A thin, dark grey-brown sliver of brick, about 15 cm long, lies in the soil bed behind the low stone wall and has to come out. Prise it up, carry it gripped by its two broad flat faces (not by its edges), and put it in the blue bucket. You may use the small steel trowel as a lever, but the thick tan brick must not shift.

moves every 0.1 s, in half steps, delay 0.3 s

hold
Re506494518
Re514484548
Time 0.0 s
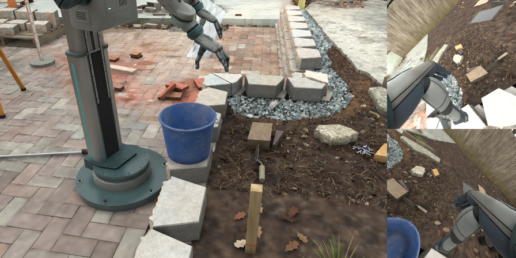C531 R520617555500600500599500485093t515490622i521603619m504605623r487605619l472601598e434509547 L523621672499600501401499516093t515510622i521397619m504395623r487394619l472398598e483495650

R502498501e517480569
Re516486568
Re510492547
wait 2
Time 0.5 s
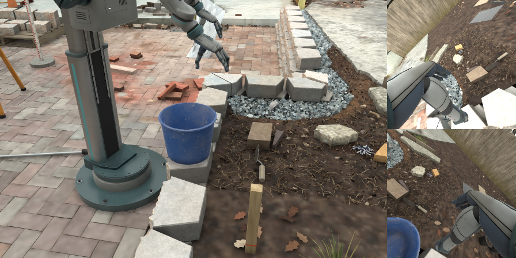C531 R521617555500600500599500485093t515490622i521603619m504605623r487605619l472601598e437507556 L523621672499600501401499516093t515510622i521397619m504395623r487394619l472398598e483495650

R487480481e488484511
R474458460e474466512
R464444446e465460510
R459438440e461460512
R459434437e460462513
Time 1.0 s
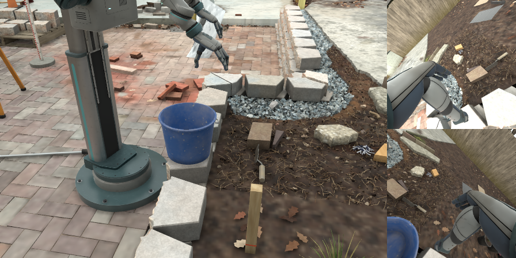C531 R519614552500600500599500485093t515490622i521603619m504605623r487605619l472601598e437504563 L523621672499600501401499516093t515510622i521397619m504395623r487394619l472398598e483495650

R460432435e462466515
R459432434e463470513
R457434436e464474509
R459434437e466476506
R459432434e467480501
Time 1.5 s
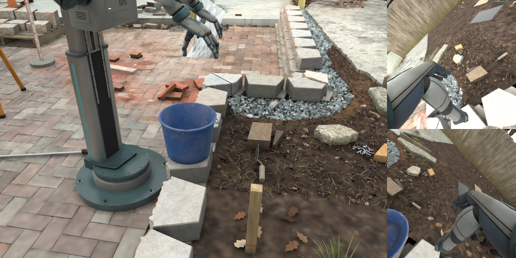C531 R508596535500600500599500485093t515490622i521603619m504605623r487605619l472601598e426493566 L523621672499600501401499516093t515510622i521397619m504395623r487394619l472398598e483495650

R460434435e470484498
R460434435e473486498
R460436438e480490499
R461438441e481492497
R466446448
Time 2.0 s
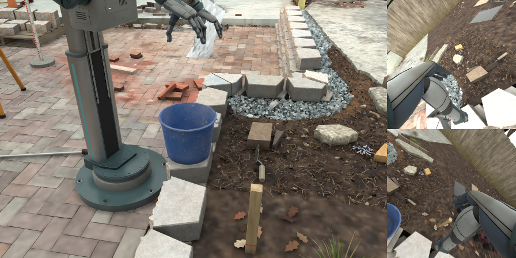C531 R496577517500600500599500485093t515490622i521603619m504605623r487605619l472601598e417487566 L523621672499600501401499516093t515510622i521397619m504395623r487394619l472398598e483495650

R474458460
R487476476
hold
hold
hold
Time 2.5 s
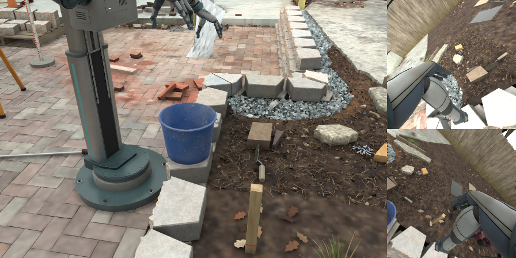C531 R487563503500600500599500485093t515490622i521603619m504605623r487605619l472601598e411485564 L522621672499600501401499516093t515510622i521397619m504395623r487394619l472398598e483495650

hold
hold
Lt517487499
Lt517487502
Lt516473503
Lt512472500
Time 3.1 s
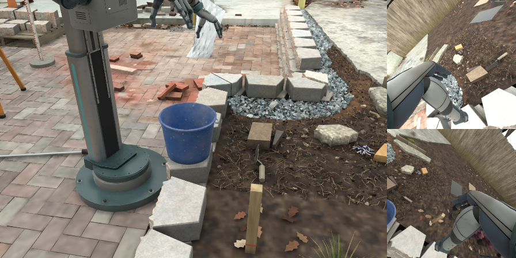C531 R488563503500600500599500485093t515490622i521603619m504605623r487605619l472602598e411485564 L522621672499600501401499516093t516509622i521397619m504395623r487394619l472398598e483495650

Lt510473499
Lt509483497
Lt507490497
Lt507496498
Lt507498498
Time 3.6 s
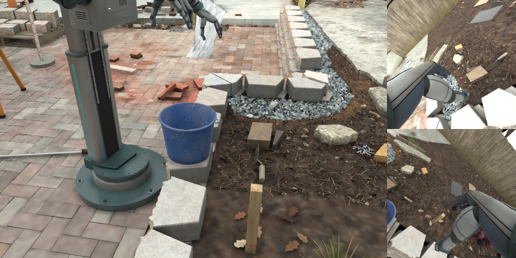C531 R488563503500600500599500485093t515490622i521603619m504605623r487605619l472602598e411485564 L523621672499600501401499516059t542470623i521397619m504395623r487394619l472398598e483495650

Lt506499498
Lt507500498
Lt507500498
Lt507500497
L503502497500502500500t507500497
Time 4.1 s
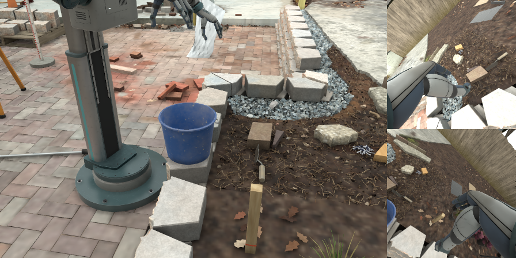C531 R488563503500600500599500485093t515490622i521603619m504605623r487605619l472601598e411485564 L523621672499600501401499516055t552466620i521397619m504395623r487394619l472398598e483495650

L512508489500506503500t507499497
L524518478500510503500t506498497e514506517
L535526467500514506500t506498497e521510528
L547528456500520506500t506499496e526514532
L559530442499524504500t506499496e532520537
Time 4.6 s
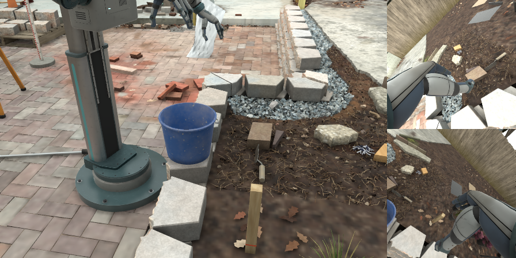C531 R488563503500600500599500485093t515490622i521603619m504605623r487605619l472602598e411485564 L524622670498600501402498519054t563465615i521397619m504395623r487394619l472398598e483496650

L571528431497524500500t506499496e535526545
L583522423497524497500t506497495e536530551
L595510421495522496500t509495492e535534555
L605496424495518493500t511494490e534538560
L612480435496514489500t511493489e530542561
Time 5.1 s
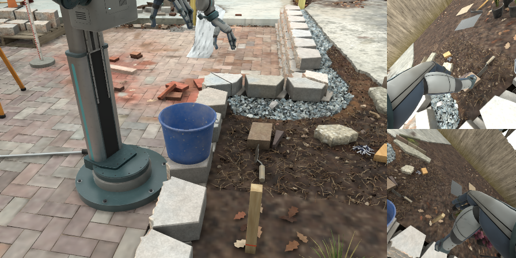C531 R488563503500600500599500485093t515490622i521603619m504605623r487605619l472601598e411485564 L542630652495600500409495540051t574462608i521397619m504395623r487394619l471399598e493502662

L623464449494508485500t510493488e525546563
L627448473494502485500t509494488
L626438502494496485500t508494487
L621432531496490486500t507494488
L609434557497486487500t505494489
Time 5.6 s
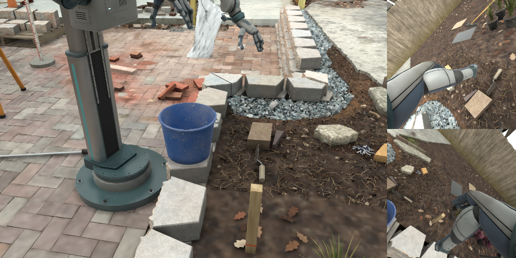C531 R488563503500600500599500485093t515490622i521603619m504605623r487605619l472601598e411485564 L571625636503600497414504551042t589453593i521397619m504395623r487394619l471399598e500512676

L596436575496482489500t503495491
L579446587496482492500t503496492
L562454588498484493500t502497493e495532540
L543466580498486496500t502497494e494526532
L527476564500488497500t501498495e495516522
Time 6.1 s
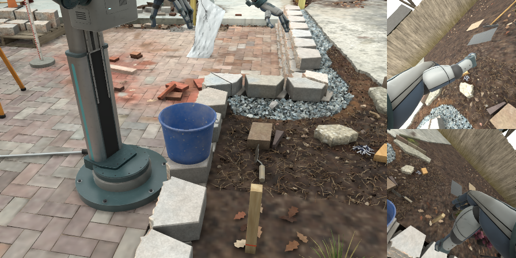C531 R488563503500600500599500485093t515490622i521603619m504605623r487605619l472602598e411485564 L603606650514599494409516539033t599444574i521397619m504395623r487394619l471399598e502526694

L515486541501492498500t501498496e497510513
L509494518t501499497
L503498503500498500500t501499498
L500500500
Lt501500499
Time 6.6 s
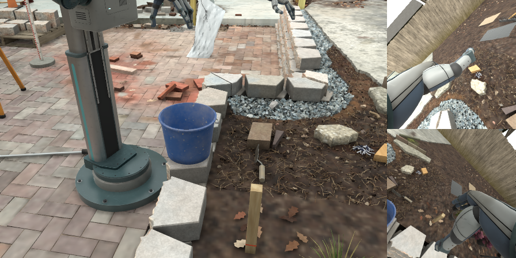C531 R488563503500600500599500485093t515490622i521603619m504605623r487605619l472602598e411485564 L611599665517598495406518530029t601440566i521397619m504395623r487394619l471399598e501531699

Lt502501499
R500502500 L498502499
R500508500 L498508499t503502499
R500514500e502512501 L500514500t503502499e500514500
R500520500e500524503 L503520500t503503499e500524500
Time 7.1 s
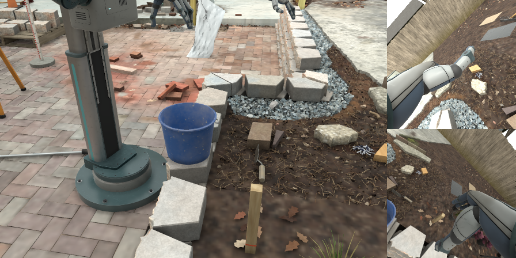C531 R488563503500600500599500485093t515490622i521603619m504605623r487605619l472602598e411485564 L611600665517598495406518530030t604441564i521397619m504395623r487394619l471399598e501531699

R500526500e499530502 L502526501t503503499e500530500
R500530500e499532502 L500530500t502502499e499532502
R500536500e500536500 L498538499t501500499e499538502
R500544500e500540500 L498544499t501500499e500542500
R500550500e501542498 L500550500t501501499e501544498
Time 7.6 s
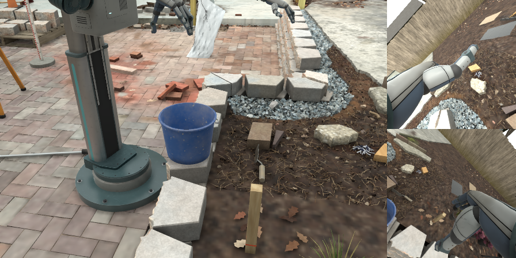C531 R488568503500600500599500485093t515490622i521603619m504605623r487605619l472602598e411490564 L611605665517598495406518530034t608444563i521397619m504395623r487394619l471399598e501535699

R500550500e501542496 L502550501t502502499e503544497
R500544500e500542497 L502544501t502502499e501542498
R500540500e500540500 L501538498t502502499e500540500
R500538500e500540500 L498538499t501502498e500540500
R500540500e500542500 L500542500t501502498e499540502
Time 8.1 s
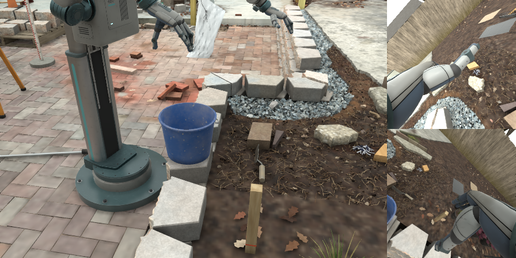C531 R488581503500600500599500485093t515490622i521603619m504605623r487605619l472602598e411501564 L611618665517598495406518530035t610446561i521397619m504395623r487394619l471399598e501547699

R500540500e500540500 L500540500t501501499e500540500
R500542500e500540500 L500540500t501500499e500540500
R500540500e500540500 L500540500e500540500
R500536500e499538502 L500536500e500538500
R500538500e500540500 L500538500t500500499e500540500
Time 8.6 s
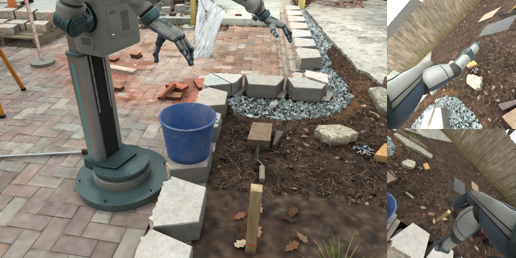C531 R488594503500600500599500485093t515490622i521603619m504605623r487605619l472602598e411514563 L611630665517598495406518530037t612448559i521397619m504395623r487394619l471399598e501560699

R500540500e500542500 L500540500t500499499e500542500
R500542500e500542500 L500542500e500542500
R500542500e500542500 L500542500t500499499e500542500
R500544500e500542500 L500544500e500542500
R500540500e500540500 L500540500e500540500
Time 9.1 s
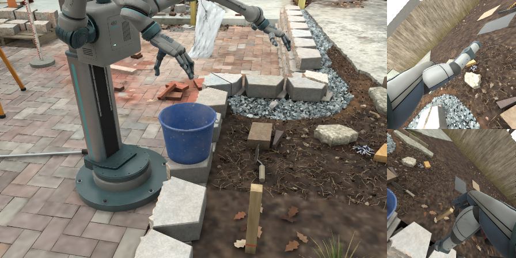C531 R488605503500600500599500485093t515490622i521603619m504605623r487605619l472601598e411525563 L611641665517598495406518530036t612447558i521397619m504395623r487394619l471399598e501571699

R500540500e500540500 L500540500t500499499e500540500
R500538500e500538500 L500538500e500540500
R500538500e500540500 L500538500e500540500
R500542500e500542500 L500542500t500500499e500542500
R500542500e500542500 L500542500e500542500
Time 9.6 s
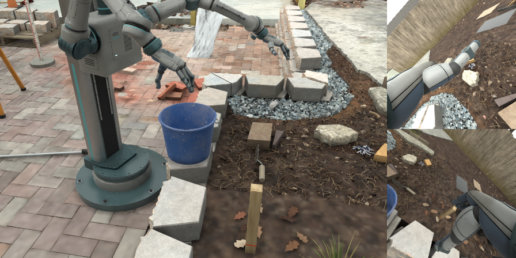C531 R488615503500600500599500485093t515490622i521603619m504605623r487605619l472602598e411535563 L611652665517598495406518530035t613446556i521397619m504395623r487394619l471399598e501580699

R500542500e500542500 L500542500t500500499e500542500
R500540500e500540500 L500540500e500540500
R500538500e500540500 L500540500t500499499e500540500
R500540500e500540500 L500540500e500540500
R500542500e500540500 L500540500e500540500
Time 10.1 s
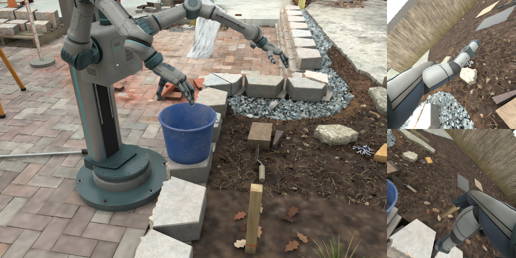C531 R488628503500600500599500485093t515490622i521603619m504605623r487605619l472602598e411548563 L611664665517598495406518530035t613446555i521397619m504395623r487394619l471399598e501594699

R500540500e502540501 L500538500t500500499e500540500
R500538500e500540500 L500538500e500540500
R500542500e500540500 L500542500e500542500
R500540500e500540500 L500542500t500500499e500540500
R500538500e499540502 L500538500l501500501e500538500
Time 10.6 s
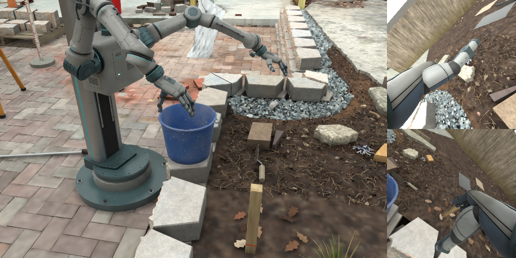C531 R488639503500600500599500485093t515490622i521603619m504605623r487605619l472602598e411559564 L611675665517598495406518530034t612445554i521397619m504395623r487394619l471399598e501605699

R500540500e500540500 L500540500e500540500
R500540500e500540500 L500540500t500499499l501500500e500540500
R500540500e500540500 L500540500e500540500
R500540500e500542500 L500540500e500542500
R500540500e500540500 L500540500t501500499e500540500
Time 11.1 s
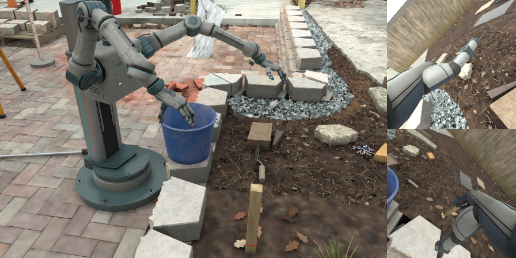C531 R488649503500600500599500485093t515490622i521603619m504605623r487605619l472602598e411568564 L611685665517598495406518530034t612445553i521397619m504395623r487394619l471399598e501614699

R500538500e499540502 L500538500e500540500
R500532500e499540504 L500532500e499538502
R500524500e499534504 L500524500t500501501e499532502
R500518500e500522503 L500518500t500501502e499522502
R500512500e500512500 L500512500e500512500
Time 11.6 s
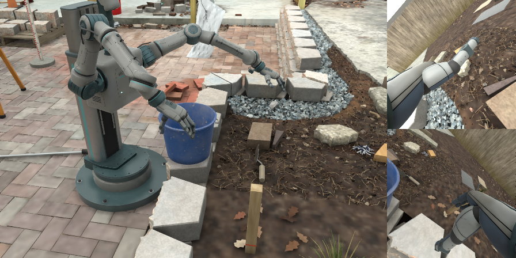C531 R488660503500600500599500485093t515490622i521603619m504605623r487605619l472602598e411582564 L611697665517598495406518530033t613444551i521397619m504395623r487394619l471399598e501627699

Re500506500
L500504500t500500501
Lt499500502
Lt499501502
hold
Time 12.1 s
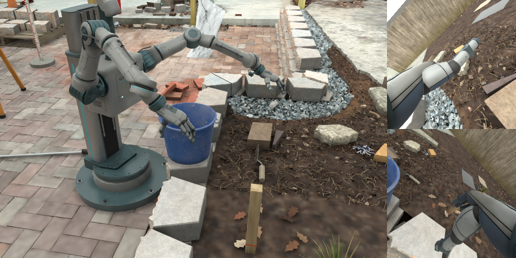C531 R488663503500600500599500485093t515490622i521603619m504605623r487605619l472602598e411585564 L611699665517598495406518530034t613445553i521397619m504395623r487394619l471399598e501631699

Lt500499499
R500506500 L500506500t500499499
R500516500e500514500 L500516500e500514500
R500528500e500530500 L500528500t500500499e499528502
R500540500e500540500 L500538500e499538502
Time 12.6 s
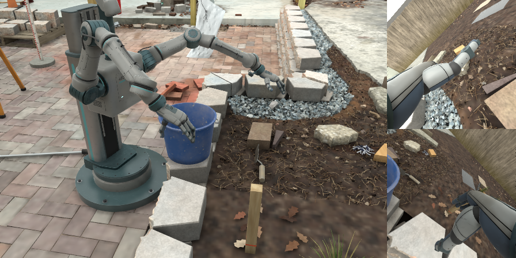C531 R488663503500600500599500485093t515490622i521603619m504605623r487605619l472602598e411585564 L611700665517598495406518530034t613445554i521397619m504395623r487394619l471399598e501631699

R500548500e500542497 L500546500e500544500
R500552500e501542496 L500552500t500500499e501544498
R500546500e501540498 L500546500e501542498
R500542500e500540500 L500542500e500542500
R500538500e500540500 L500538500t500500499e500540500
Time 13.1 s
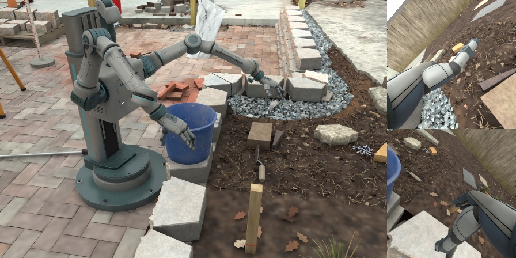C531 R488673503500600500599500485093t515490622i521603619m504605623r487605619l472601598e411593564 L611710665517598495406518530034t612445553i521397619m504395623r487394619l471399598e501639699

R500540500e500540500 L500542500e500540500
R500538500e500540500 L500540500t500499499e500540500
R500538500e500540500 L500538500t500498500e500540500
R500540500e500540500 L500538500t500498500e500540500
R500540500e500540500 L500538500t500499499e500540500
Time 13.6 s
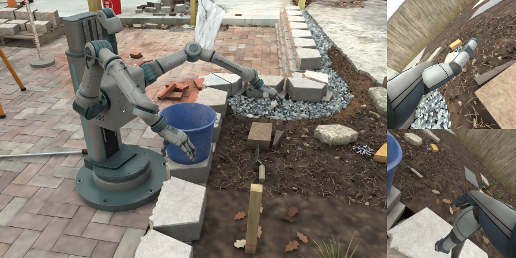C531 R488685503500600500599500485093t515490622i521603619m504605623r487605619l472602598e411604564 L611722665517598495406518530034t612445552i521397619m504395623r487394619l471399598e501650699

R500540500e500540500 L500540500t500501500e500540500
R500540500e500540500 L500542500e500542500
R500538500e500538500 L500538500e500538500
R500538500e500538500 L500538500t501500499e500538500
R500536500e499538502 L500536500e500538500
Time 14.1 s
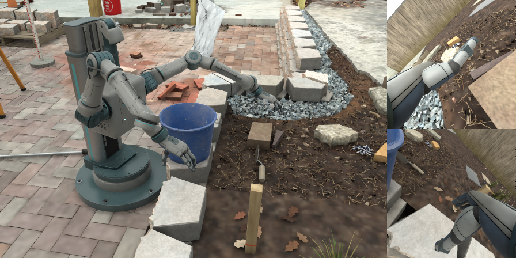C531 R488696503500600500599500485093t515490622i521603619m504605623r487605619l472602598e411615564 L611733665517598495406518530033t612443551i521397619m504395623r487394619l471399598e501661699

R500528500e499538504 L500528500e499536502
R500516500e499528504 L500516500t500502502e497524500
Lt500502503
hold
Lt500500501
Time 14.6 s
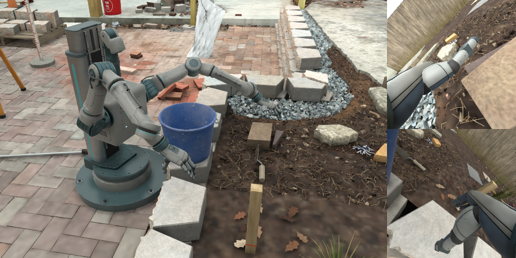C531 R488705503500600500599500485093t515490622i521603619m504605623r487605619l472602598e411627564 L611742665517598495406518530033t613444551i521397619m504395623r487394619l471399598e501673699

Lt499500501
hold
L501504496
L504510483t500499499
L506518477500502500500
L505530481
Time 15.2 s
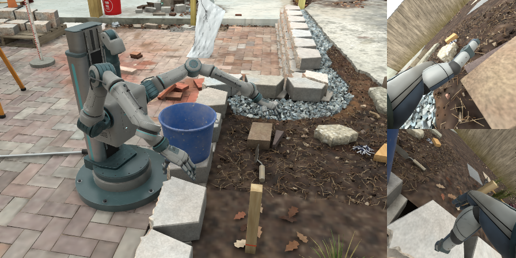C531 R488705503500600500599500485093t515490622i521603619m504605623r487605619l472602598e411627564 L611742665517598495406518530034t613445554i521397619m504395623r487394619l471399598e501673699

L503540490t500500499
L502538494
L501530498
L500522500t500500499
L498514496
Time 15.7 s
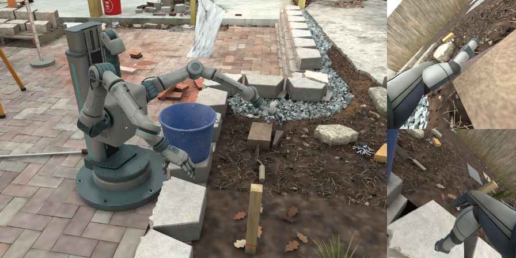C531 R488705503500600500599500485093t515490622i521603619m504605623r487605619l472602598e411627564 L612749660517598494406518531034t613444553i521397619m504395623r487394619l471399598e504677695

L496506486
L492502475t500499499
L488500464
L488500456
L486500452t500499499
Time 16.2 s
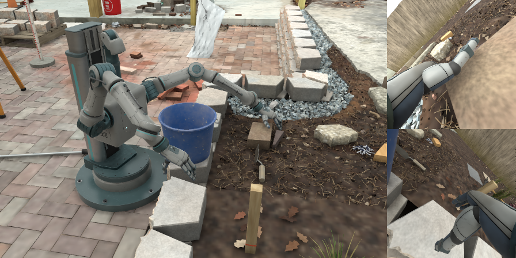C531 R488705503500600500599500485093t515490622i521603619m504605623r487605619l472602598e411627564 L611754658517598494406518531034t613444552i521397619m504395623r487394619l471399598e505676693

L484498445i502500500
L481498442i503500500
L482498443t501500500i504500500
L482498443i503502501
L484498442498502499500t500501501i502505502
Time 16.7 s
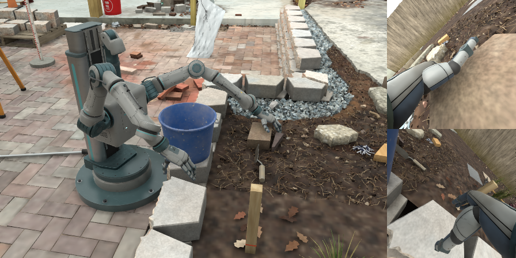C531 R488705503500600500599500485093t515490622i521603619m504605623r487605619l472602598e411627564 L607754646517598494406518530032t613443550i521397619m504395623r487394619l471399598e506668681

L482498443t500503504i500506502
L482500443i499506502
L482498443t500501502i498501500
L484500445i498495498
L486500452t499500501i499491497
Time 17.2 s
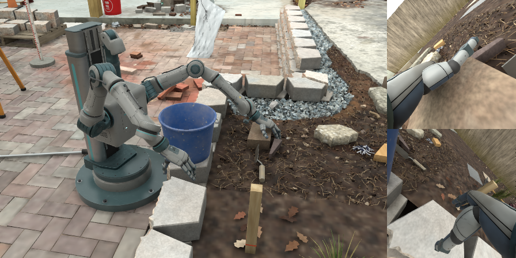C531 R488705503500600500599500485093t515490622i521603619m504605623r487605619l472602598e411627564 L603754632517598494406518530031t613444552i522401620m504395623r487394619l471399598e505663669

L486500457i501491497
L490498465t500499500i504491497
L494494476t500499499i507494497
L496482492i508499500
L500468500i506506502
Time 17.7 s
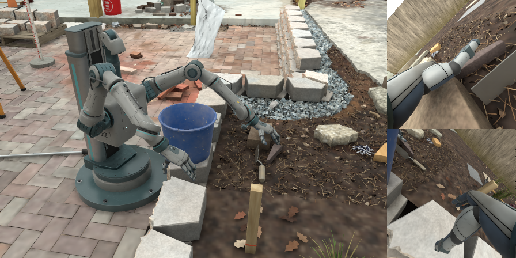C531 R488705503500600500599500485093t515490622i521603619m504605623r487605619l472602598e411627564 L598754618517598494406518530036t612446555i519394618m504395623r487394619l471399598e502660653

L502460501500502500500t500500499i502509504
L497464487500506500500
L491480464500510497500
L487498450500512497500t500500499
L488504448500512497500
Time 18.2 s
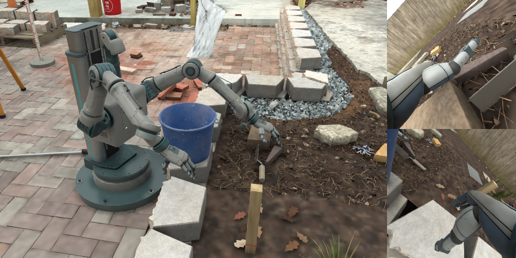C531 R488705503500600500599500485093t515490622i521603619m504605623r487605619l472602598e411627564 L597747615517598494407518531033t612444553i527397619m504395623r487394619l471399598e501656656

L490502455498512499500
L491502464498510499500t500500499
L495502478
L497500487498502499500t500499499
hold
